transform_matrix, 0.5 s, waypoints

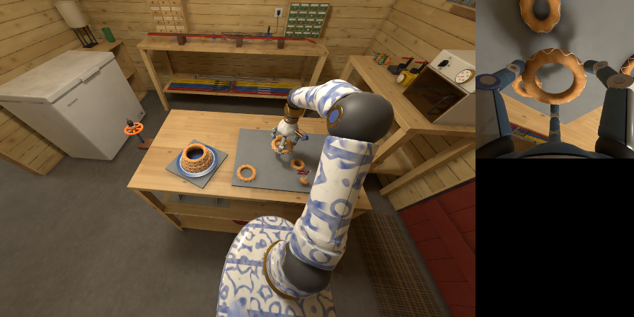R 559 -9 952, 1 0 -100, -20 98 0, 101, tips 0 -60 147, 50 29 147, -49 29 147. Base. Head 6 53. Camera 14 158 1528, 60 6 -80, 10 -100 0
matrix: -0.979 -0.203 0.006 0.559 -0.203 0.979 -0.003 -0.009 -0.005 -0.004 -1.000 0.952; gripper: 0.101; thumb: 0.000 -0.060 0.147; index: 0.050 0.029 0.147; middle: -0.049 0.029 0.147
base: 0.000 0.000 0.000
head: 0.097 0.921

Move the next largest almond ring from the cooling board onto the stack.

matrix: -0.979 -0.204 0.002 0.521 -0.204 0.979 0.001 0.184 -0.002 0.001 -1.000 0.973; gripper: 0.086; thumb: 0.000 -0.054 0.147; index: 0.043 0.024 0.147; middle: -0.041 0.024 0.147
head: 0.096 0.921
